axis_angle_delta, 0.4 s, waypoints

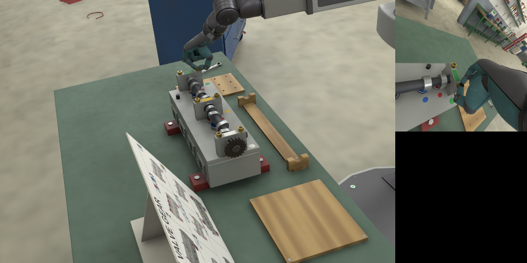R 701 -200 145, 0 1 -100, 68 -73 -1, 0, tips 18 36 104, 19 59 104, 7 31 73, -8 28 66, -17 31 57. Base. Camera 1052 1185 850, -19 -81 -55, -95 30 -12

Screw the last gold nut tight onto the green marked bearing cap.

position: 0.0 0.2 0.0; rotation: -0.01 0.01 -1.00 51.5; thumb: 0.0 0.5 -0.3; index: 0.1 -0.7 -0.4; middle: 0.0 0.1 -0.3; ring: 0.0 0.1 -0.3; little: 0.0 0.0 -0.1
base: 0.0 0.0 0.0
